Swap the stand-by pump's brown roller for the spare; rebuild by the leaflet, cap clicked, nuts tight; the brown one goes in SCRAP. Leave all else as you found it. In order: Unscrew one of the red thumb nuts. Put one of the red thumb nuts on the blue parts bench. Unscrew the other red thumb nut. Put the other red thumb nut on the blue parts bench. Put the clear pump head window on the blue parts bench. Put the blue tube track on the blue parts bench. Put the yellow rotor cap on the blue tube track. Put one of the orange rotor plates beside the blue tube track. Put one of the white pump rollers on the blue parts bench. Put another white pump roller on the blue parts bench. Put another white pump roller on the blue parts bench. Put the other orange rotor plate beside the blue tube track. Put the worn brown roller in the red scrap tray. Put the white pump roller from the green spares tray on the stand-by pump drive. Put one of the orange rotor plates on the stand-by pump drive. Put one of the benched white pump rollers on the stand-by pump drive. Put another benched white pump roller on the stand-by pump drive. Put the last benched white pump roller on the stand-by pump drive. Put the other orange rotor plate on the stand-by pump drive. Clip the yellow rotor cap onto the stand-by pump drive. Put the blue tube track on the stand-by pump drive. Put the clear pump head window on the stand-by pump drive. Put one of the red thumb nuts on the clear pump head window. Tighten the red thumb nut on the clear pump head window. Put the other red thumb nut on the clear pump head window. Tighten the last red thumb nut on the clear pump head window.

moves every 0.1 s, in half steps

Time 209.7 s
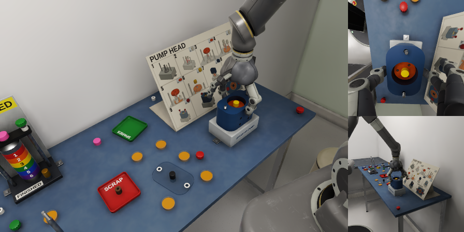C543 R539645418499600501437499577082t500443676i530594676m500549678r470595676e563504355

Rt500498500m500503500
Rt500497500m500504500
R500496500t500491500i500515492m500512500r500514493
R500480500t500488500i500519489r500517491
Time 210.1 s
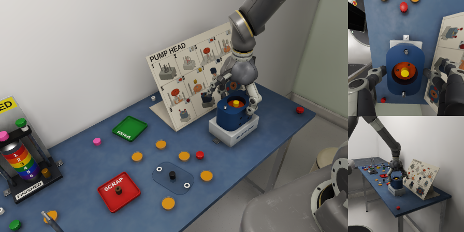C543 R539644418499600500436499577096t500438676i530602673m500557678r470602673e563504354

R501458498t500492500i500523485m500507500r500520488
R498434496t500498500i500516489r500515489
R492420491t500497500i500512490m500496500r500513490
R474430478500496500500t500505500m500489500
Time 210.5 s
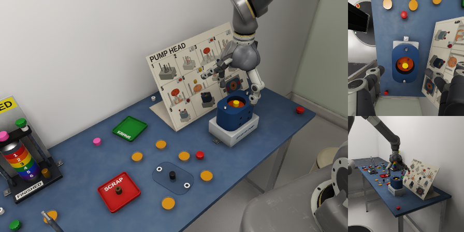C543 R538631417499600501437499577105t500432677i530623659m500560678r470620661e564498346

R454452461500492500500t500509499i500502498m500488500r500505496
R438488446500492500500t500513499m500488500
R429520437500492500500t500511500m500488500
R428540436500490500500t500508500m500488500
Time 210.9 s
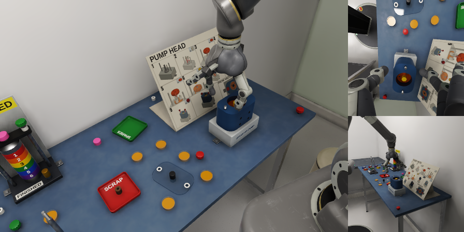C543 R524629404499600502431498572077t500443676i530622660m500543678r470625657e560494338

R429550437499490502500t500507500m500488500
R431554439499490502500t500508500m500488500
R433554440502490501500t500511500m500487500
R431554439502490501500t500512500m500494500
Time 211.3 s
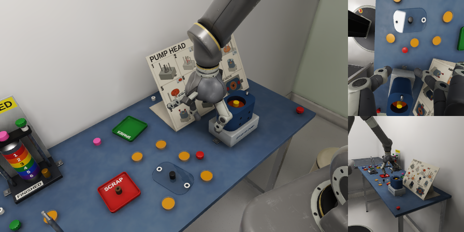C543 R509641390499600502426498567053t500453676i530622659m500529678r470625657e553496340

R431552439500490503500t500512500m500495500
R431552439500490503500t500512500
R433554440502490501500t500512500
R433554440502490501500t500504499m500494498r500499500
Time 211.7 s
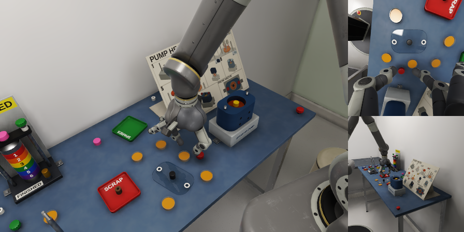C543 R494653377498600502421497561036t500466676i530622659m500526678r470625657e541500344

R436550442500490503500t500514495i500499500m500477491r500496504
R449540455t500503500i500503497m500499500r500501500
R462528467t500513497i500501499m500488496r500497503
R477516480500498500500t500500502m500513504r500502498
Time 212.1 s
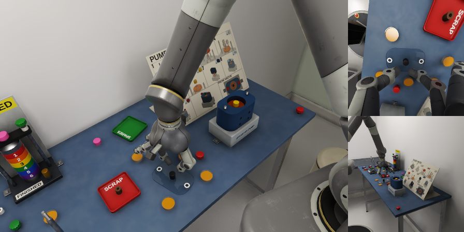C543 R483661367497600502419497558015t500475674i530619662m500513674r470623659e530505344

R490508490i500503497
R498504496t500496502i500505496r500502498
hold
hold
